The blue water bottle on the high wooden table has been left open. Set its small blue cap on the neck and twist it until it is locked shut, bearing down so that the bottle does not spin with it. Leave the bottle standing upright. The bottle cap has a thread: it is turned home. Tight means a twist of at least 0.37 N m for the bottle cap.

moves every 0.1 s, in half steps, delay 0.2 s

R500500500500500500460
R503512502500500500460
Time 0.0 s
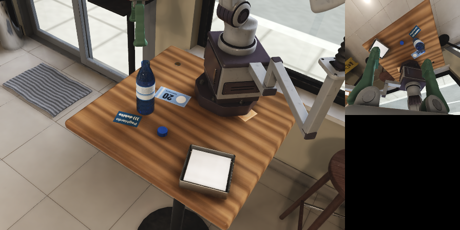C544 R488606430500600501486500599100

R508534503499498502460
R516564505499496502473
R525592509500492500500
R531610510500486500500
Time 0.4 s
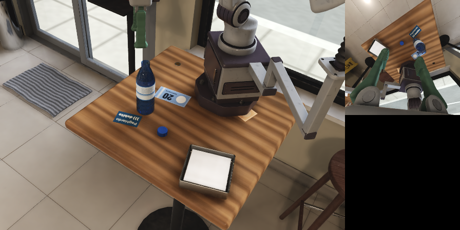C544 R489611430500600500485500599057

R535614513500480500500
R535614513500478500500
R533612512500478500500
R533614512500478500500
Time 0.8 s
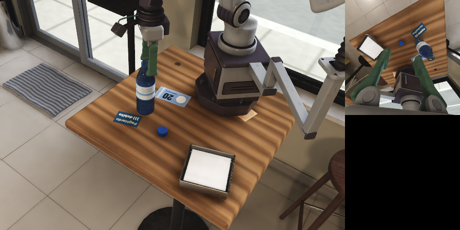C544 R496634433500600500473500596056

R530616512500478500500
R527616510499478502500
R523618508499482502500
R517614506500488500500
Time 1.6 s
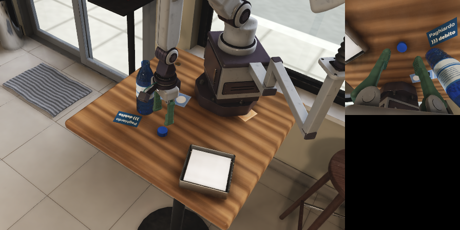C544 R506681436501600501450500587056

R500510500
hold
R500500500
hold
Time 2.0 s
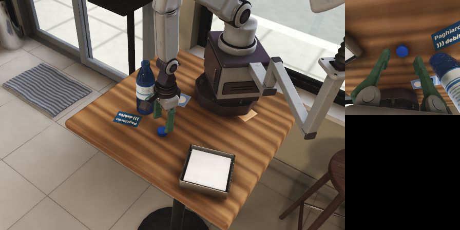C544 R507689437500600500449500586056

R500510500
R498528499
R498538499
R498538499
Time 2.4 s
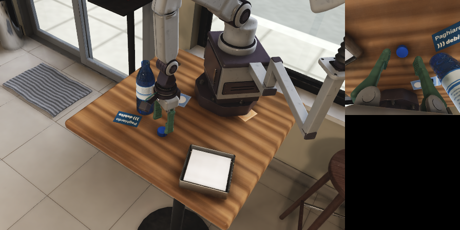C544 R507691436500600500450500586056

R498530499
R498520499
R500510500
R500504500
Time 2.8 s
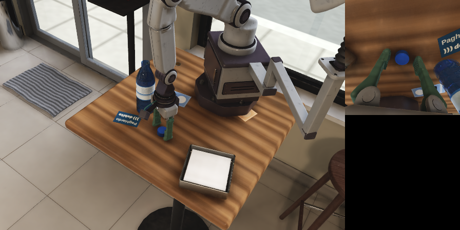C544 R506698436500600500450500586056

hold
hold
R500500500500500500460
R500500500500500500460
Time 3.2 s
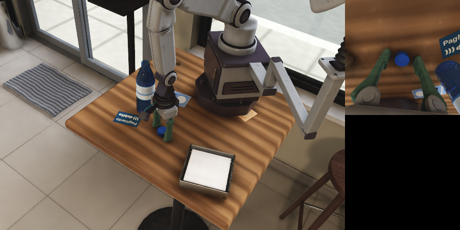C544 R506699436500600500450500586056

R500500500500500500460
R500500500500500500465
hold
hold
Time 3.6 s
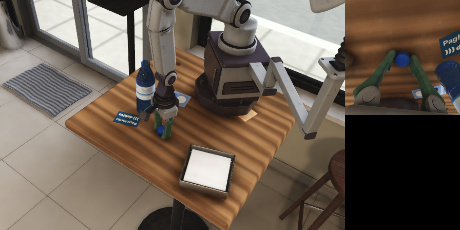C544 R506699436500600500450500586032

R500494500
R500476500
R500450500
R500418500
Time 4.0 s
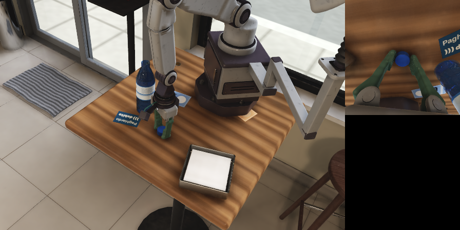C544 R506698436500600500450500586032

R500392500
R499380502
R498378506500498500500
R496378510501490498500
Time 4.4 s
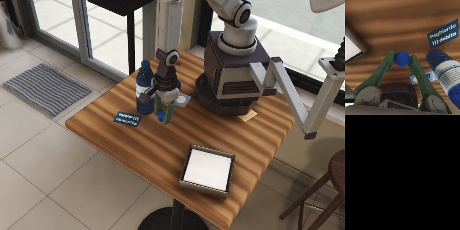C544 R506679436500600500449500586032

R494380513501474498500
R491388518500442500500
R490402522502414501500
R487422525505398503500
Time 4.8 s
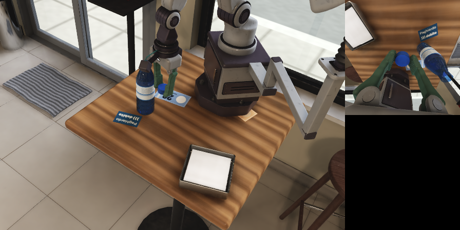C544 R505653438500600500438500578032

R486442526505396508500
R484456528502398511500
R484466528502404515500
R483476530500414514500
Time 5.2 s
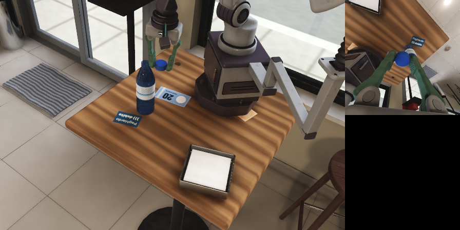C544 R502638444496600500401496516032

R483484530499424513500
R483488530496432514500
R481494533494438513500
R480500539495446508500
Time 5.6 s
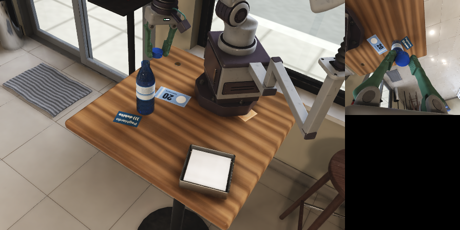C544 R500633449489599495408487463032

R478502543495452508500
R479504544495460508500
R481508540496474507500
R486508529497488505500
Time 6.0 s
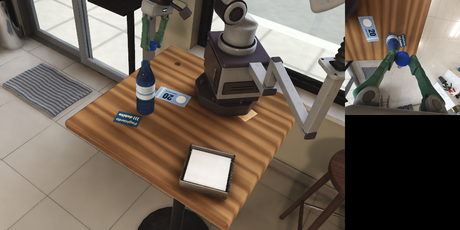C544 R495633458485597483434477428032

R493504515
R498502503502498501500
hold
hold
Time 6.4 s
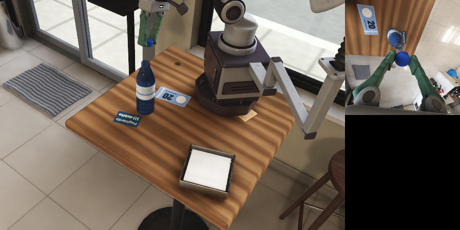C544 R493634463484597479441474424032

R499532497
R500564496
R501566498
R500550500
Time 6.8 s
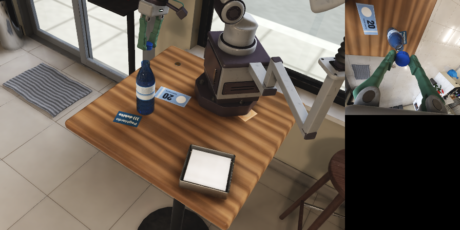C544 R492639463484597480441474423032

R500530500
R500514500
R498506496
R495502492501500498500
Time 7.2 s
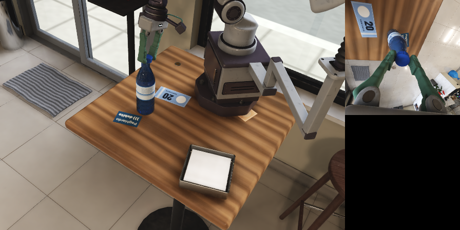C544 R492648463484597480441474423032

R495502492507500493500
R498502496515500488500
R499504497519500486500
R500504500521500485500
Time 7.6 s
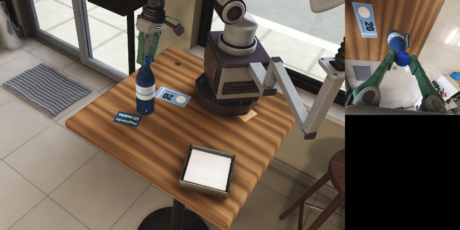C544 R492649462488598483441479422032

R501506503521500485500
R501506503514502490500
R502506501506502494500
R502508501
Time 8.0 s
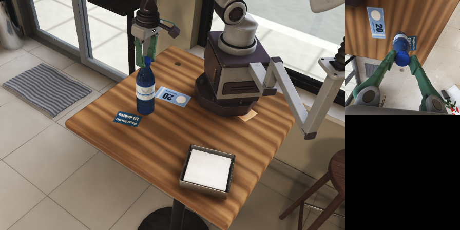C544 R492650462498600498440498420032

R502508501
hold
hold
R503508499500528500500
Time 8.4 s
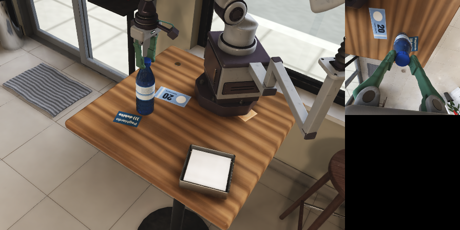C544 R492650462500600500439500421032

R503510499500558500500
R503510499500580500500
R502510501498594499500
R502510501498600499500
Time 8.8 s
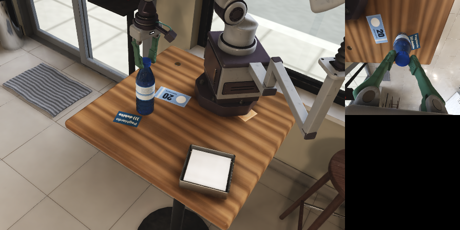C544 R492650462499600500425500434032

R503510499498602499500
R503510499498602499500
R503510499498602499500
R502510501498602499500
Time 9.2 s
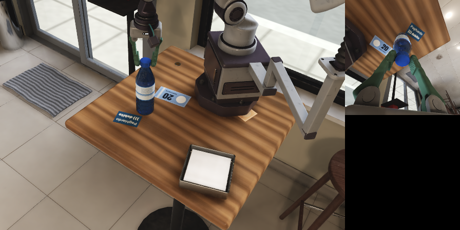C544 R492651462499600500400499508032

R502512501498602499500
R503512499498600499500
R504512500498602499500
R504512500498602499500
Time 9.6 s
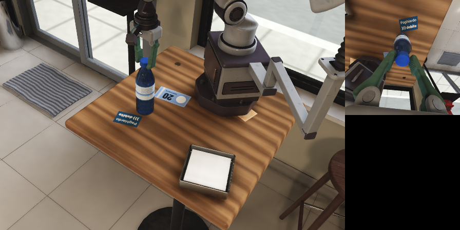C544 R491651462499600500431500573032

R502512501498602499500
R504512500498600499500
R503512502498600499500
R503512502497602498500
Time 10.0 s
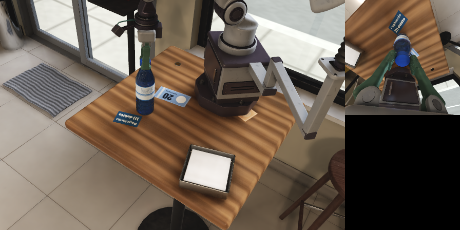C544 R491651462499600501498499600032

R503512502497602498500
R503512502498602499500
R504512500498602499500
R504512500497600501500
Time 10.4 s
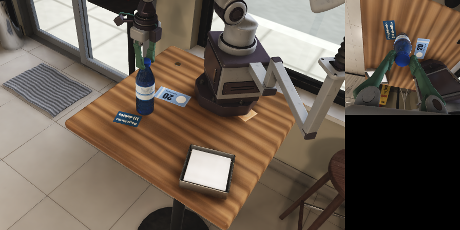C544 R491651462500600501565500576032

R503512502497598501500
R503512502498590499500
R502512501500574500500
R502508501500544500500
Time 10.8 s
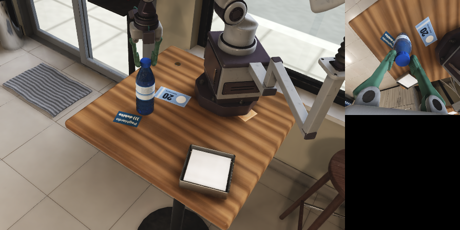C544 R492651462500600500599500514032

R502504501
hold
R502504501500502500500
hold
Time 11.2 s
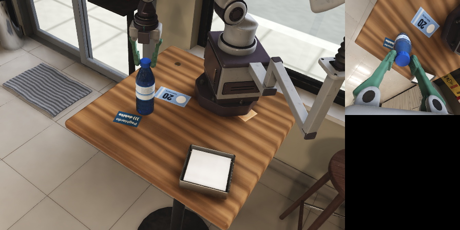C544 R492651462500600500599500488032

hold
R502504501500500500510
R502504501500500500508
hold
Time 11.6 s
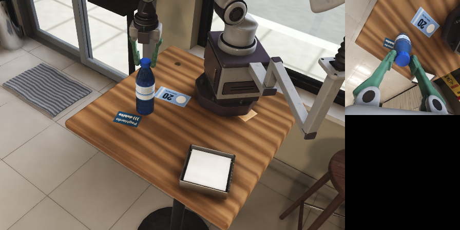C544 R492651462500600500599500487032

hold
R501488498
R499470497
R499468497
